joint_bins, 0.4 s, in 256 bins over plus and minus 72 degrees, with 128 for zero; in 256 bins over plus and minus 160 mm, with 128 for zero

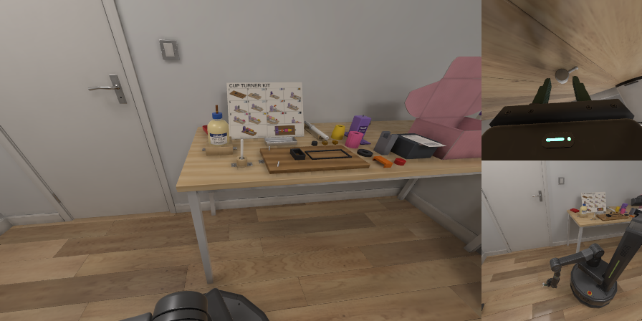R joints -64 105 61 39 -33 4, 417 449 46, 57 40 -71, -38 90 20, 43. Torso joints 64. Head -34 31. Camera -95 -49 1129, 71 -49 -51, -57 -82 0

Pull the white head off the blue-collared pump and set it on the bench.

129 130 124 129 130 125 99 128 128 128
